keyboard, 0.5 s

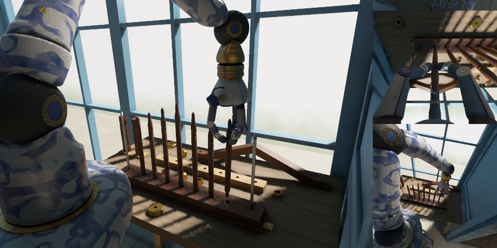R 95 248 575, 0 100 0, -47 0 88, 10, tips 0 -13 146, 11 6 145, -11 6 146. Base. Camera 473, -1 34 94, 100 4 0

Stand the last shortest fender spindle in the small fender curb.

> f5 x10
